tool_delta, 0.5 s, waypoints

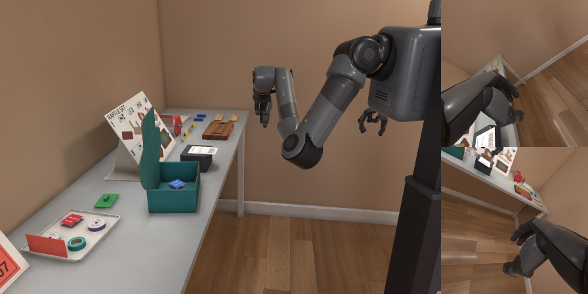R 607 470 1358, -1 100 0, -77 0 64, 50, tips 17 14 124, 27 80 125, 6 80 124, -13 40 67. L 167 413 1323, -1 100 0, -8 0 -100, 30, tips 17 -24 124, 26 -70 125, 6 -70 124, -13 -40 67. Base. Camera 622, -1 36 93, 100 2 0

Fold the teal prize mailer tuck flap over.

R500501501500500500501t500500500i500500500m500499500r500500500 L499498500500501500501t500500500i500500500m500500501r500500500 B514500535
